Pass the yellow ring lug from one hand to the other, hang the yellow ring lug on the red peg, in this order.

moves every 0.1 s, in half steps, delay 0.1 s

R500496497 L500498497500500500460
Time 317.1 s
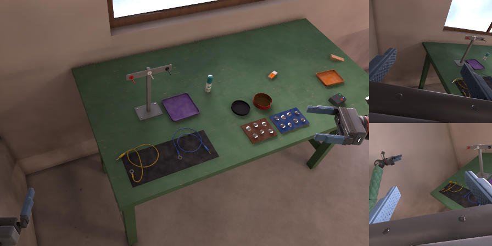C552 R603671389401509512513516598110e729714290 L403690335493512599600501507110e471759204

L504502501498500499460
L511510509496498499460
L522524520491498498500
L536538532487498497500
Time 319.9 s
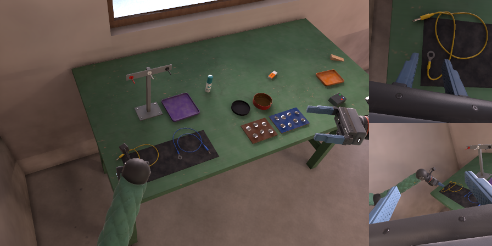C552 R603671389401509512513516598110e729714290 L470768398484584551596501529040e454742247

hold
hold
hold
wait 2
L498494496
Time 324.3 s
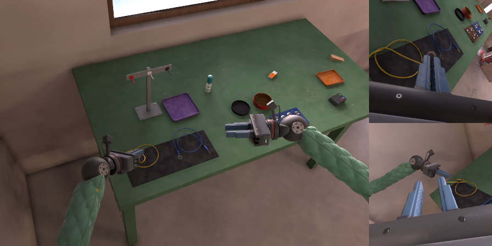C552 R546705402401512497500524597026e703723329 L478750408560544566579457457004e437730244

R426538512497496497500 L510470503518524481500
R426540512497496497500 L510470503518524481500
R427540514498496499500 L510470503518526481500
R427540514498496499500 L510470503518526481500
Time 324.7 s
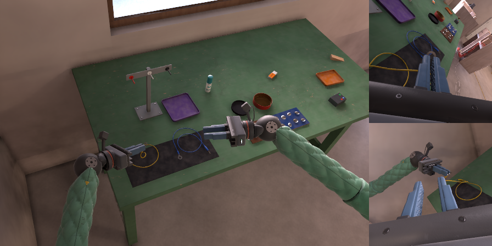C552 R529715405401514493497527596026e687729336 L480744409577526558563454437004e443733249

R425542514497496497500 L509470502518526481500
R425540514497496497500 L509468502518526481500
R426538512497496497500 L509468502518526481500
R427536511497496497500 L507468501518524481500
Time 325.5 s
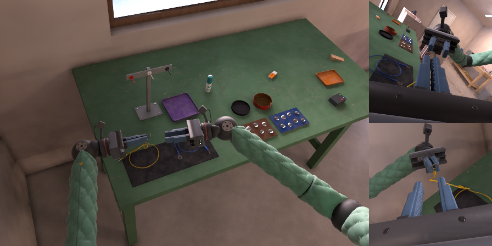C552 R497733411402515485491531594026e652739345 L484732411596487524518464409004e457729273

R468508498 L504480498510514490500
R480504496 L503488497505508494500
L501492496503504497500
hold
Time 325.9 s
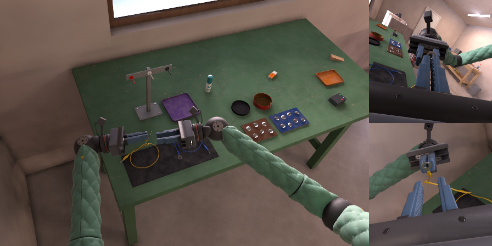C552 R492734411402515485490532594026e648740346 L484730412597481516510468406004e460726279

R500496497 L498496496
hold
hold
hold
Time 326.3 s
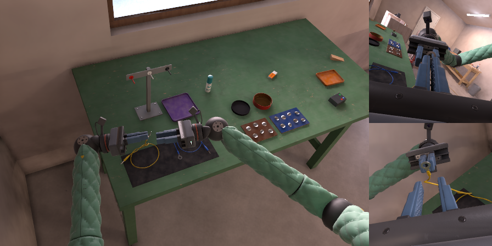C552 R492734411402515485490532594026e648740346 L484730411597481516510468406004e459726279

hold
R499494494
hold
hold
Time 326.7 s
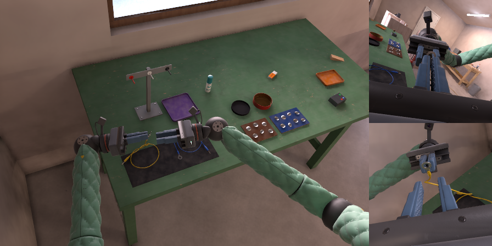C552 R492734411402515485490532594026e648740346 L484730412597481516510468406004e459726279

L500496497
hold
R497496497500500500494
R493498497
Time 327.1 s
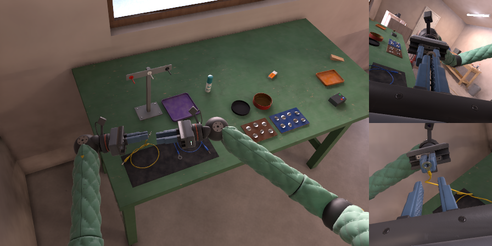C552 R492734411402515485490532594026e648740346 L484730412597481516510468406004e459726279

R485500493
R478502492
R473502491499502502500
R473502491
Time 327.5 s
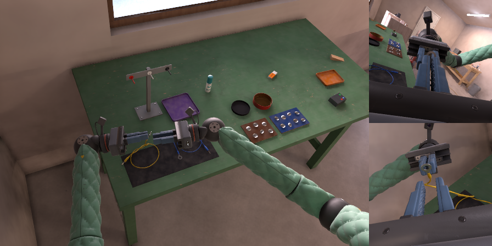C552 R488735410402515485490532594020e645740346 L484730412597481516510468406004e459726279

R479502491502500501500
R485498496502500501500
R490498497
R493498497
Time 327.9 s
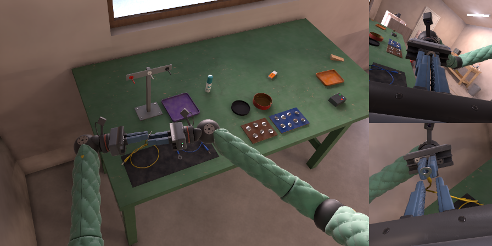C552 R484736410402514485490532594020e641741345 L484730412597481516510468406004e459726279

hold
hold
R500496497500500500480
hold
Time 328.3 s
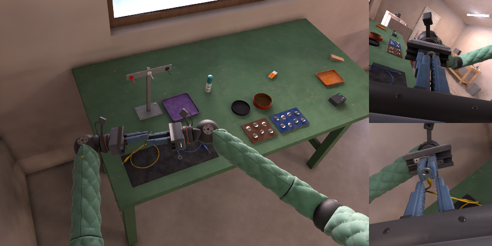C552 R483736410402514485490532594020e640742345 L484730412597481516510468406004e459726279

hold
R500496497
hold
hold
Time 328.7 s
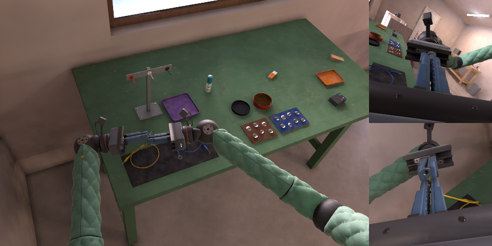C552 R483736410402514485490532594005e640742345 L484730412597481516510468406004e459726279

L501496496500500500520
hold
hold
hold
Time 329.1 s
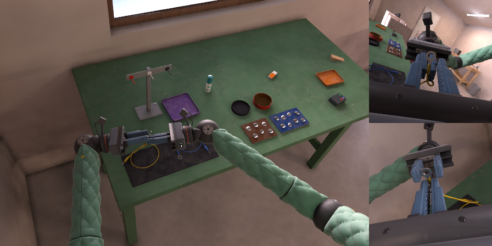C552 R483736410402513485490532594005e640742345 L484730412597481516510468406024e459726279

L495498496
L490498497
L482500493
R498496499501502498500 L473500489
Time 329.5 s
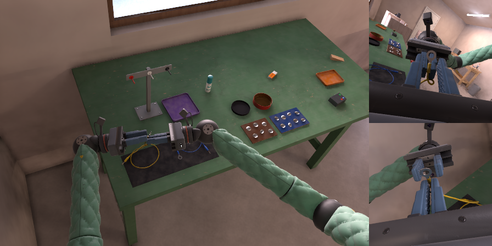C552 R483736410402513485490532594005e640742345 L482730411597481516510468406024e459725279

R496494505504506495500 L467498484
R493492515506510492500 L462490477
R491490527509514489500 L464486471
R490488535510520485500 L468484469
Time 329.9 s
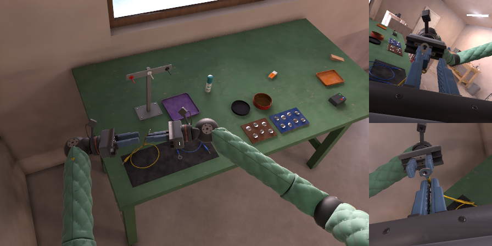C552 R482735413402519493499529596005e641739349 L474729407597481516510468406024e455725276

R489484542512526482500 L477484471
R488482544513528480500 L486484479
R488484547515528478500e462494515 L493488484
R488482547516528480500e431526483
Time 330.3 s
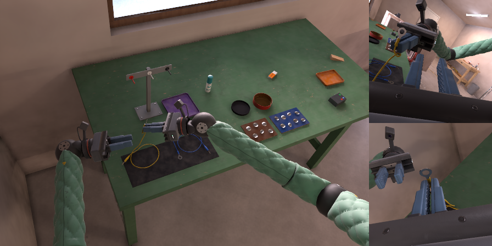C552 R480733423406531512519520596005e642733355 L471727403597481516510468406024e452726272

R487482548516530480500e408542462
R488482550515530478500e396542454
R490484548515530478500e387538452
R489484545515530478500e381532450 L500496497
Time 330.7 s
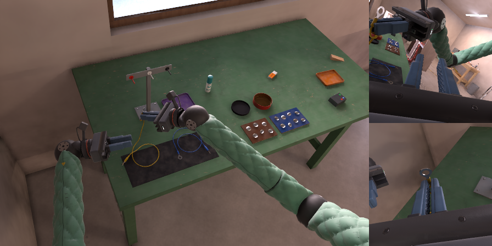C552 R477729434416542535540504591005e627740348 L471727403597481516510468406024e452727271

R491484547515530478500e377522452
R491482547515530478500e379510459
R491482547515530478500e380500465
R491484547515530478500e383490470
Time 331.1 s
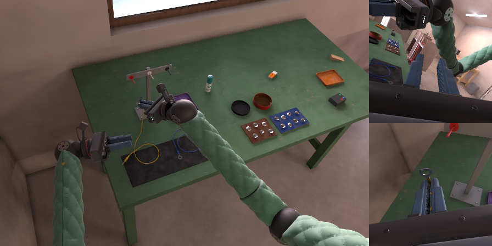C552 R475726445434549557559487580005e603746338 L471727403597481516510468406024e452727271

R492486545513528480500e392484475
R492490542512524482500e404480482
R492492532510518485500e422480488
R495496522506512489500e442482492
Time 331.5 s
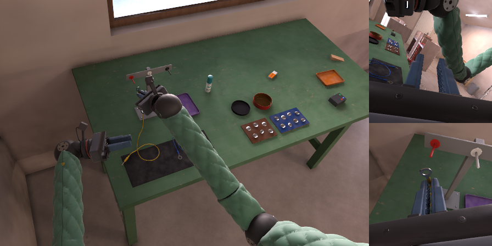C552 R473723455453551572570471566005e583744332 L470727403597481516510468406024e452727271

R500498510504508495500e464484497 L504496498
R502496504e480488502
hold
hold
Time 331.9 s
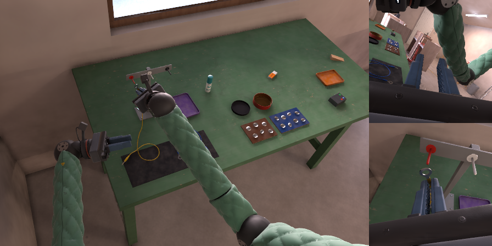C552 R472723458458550576572467561005e575742330 L470727403597481516510468406024e452727271

hold
R501498498
hold
R504498498 L506496499
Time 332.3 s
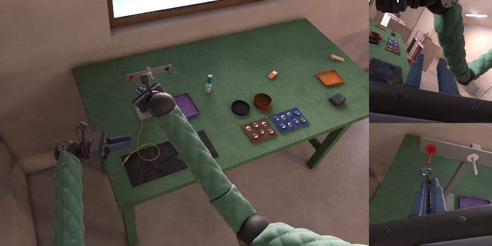C552 R472723458458550576572467562005e575743330 L470727403597481516510468406024e452727271

L507496501
hold
hold
hold
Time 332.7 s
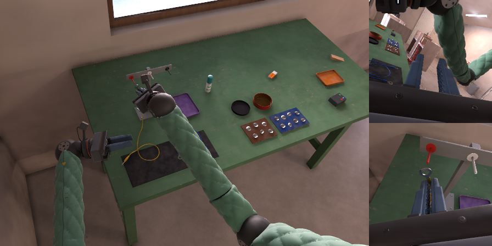C552 R472723458458550576572467562005e575743329 L471727403597481516510468406024e452727271

R500496503e483490505
R499498507e473488501
R497498510e469486501
R494498513e468482502
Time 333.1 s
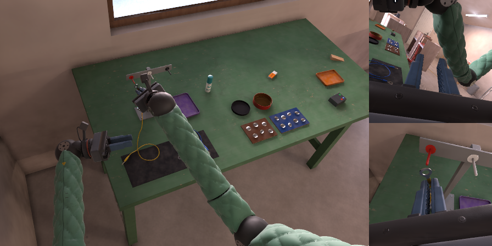C552 R472724459458551575572467562005e573742329 L471727403597481516510468406024e452727271

R493498512e466482504
R497500513e468482502
R497500513e469480503
R496498515e469478506
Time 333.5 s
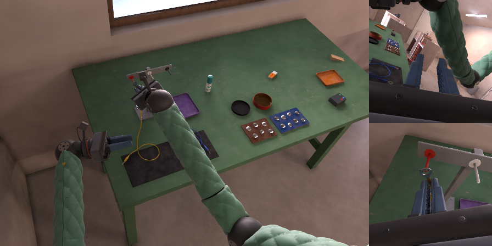C552 R470724463458551575572467562005e566740327 L471727403597481516510468406024e452727271

R495498516e467478509
R493498518e467476512
R493500518e470476512
R496502517e471476510
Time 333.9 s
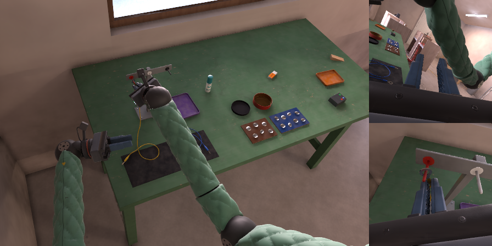C552 R468725466458551575572467562005e562738326 L471727403597481516510468406024e452727271

R497500510e480480512
hold
R504496501
hold
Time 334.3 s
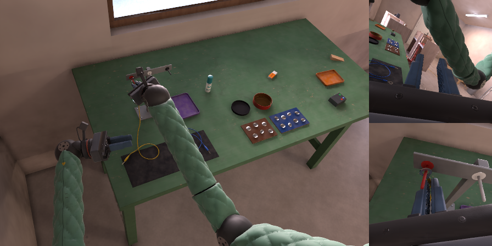C552 R467725468458550575572467562005e558735326 L471727403597481516510468406024e452727271

hold
hold
hold
hold
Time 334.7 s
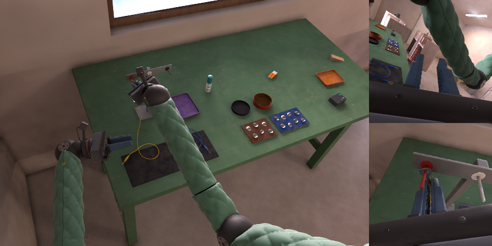C552 R467725468458550576572467562005e558735326 L471727403597481516510468406024e452727271

hold
hold
R504496501500500500532
hold
hold
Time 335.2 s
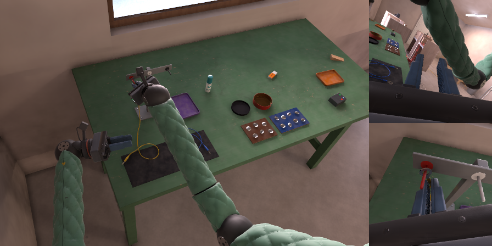C552 R467725469458550575572467562005e558735326 L471727403597481516510468406024e452727271

hold
hold
hold
R504496495
